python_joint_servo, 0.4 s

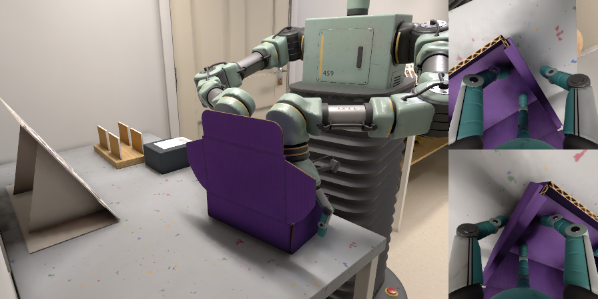R joints 73 15 -83 76 107 -106 4, 553 -52 17, 0 2 -100, 1 100 2, 65, tips 0 -40 147, 35 20 146, -35 21 146. L joints 72 19 -81 80 106 -122 9, 557 132 21, 4 21 -98, 2 98 21, 60, tips 0 40 147, 30 -16 145, -33 -19 146. Torso joints 369. Base. Camera 1121 420 416, -70 -63 -33, -66 75 -3
right.servo_j([1.274, 0.260, -1.446, 1.318, 1.872, -1.848, 0.071])
right.gripper.move(0.065)
right.move_thumb(0.000, -0.040, 0.147)
right.move_index(0.035, 0.020, 0.146)
right.move_middle(-0.035, 0.021, 0.146)
left.servo_j([1.252, 0.332, -1.420, 1.389, 1.851, -2.122, 0.164])
left.gripper.move(0.060)
left.move_thumb(0.000, 0.040, 0.147)
left.move_index(0.030, -0.016, 0.145)
left.move_middle(-0.033, -0.019, 0.146)
torso.move(0.369)
base.move(0.000, 0.000, 0.000)

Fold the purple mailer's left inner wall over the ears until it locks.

right.servo_j([1.258, 0.251, -1.459, 1.303, 1.849, -1.842, 0.074])
right.gripper.move(0.070)
right.move_thumb(0.000, -0.040, 0.146)
right.move_index(0.037, 0.028, 0.149)
right.move_middle(-0.037, 0.020, 0.148)
left.servo_j([1.327, 0.449, -1.317, 1.481, 2.026, -2.113, 0.110])
left.gripper.move(0.064)
left.move_index(0.035, -0.021, 0.147)
left.move_middle(-0.034, -0.020, 0.146)
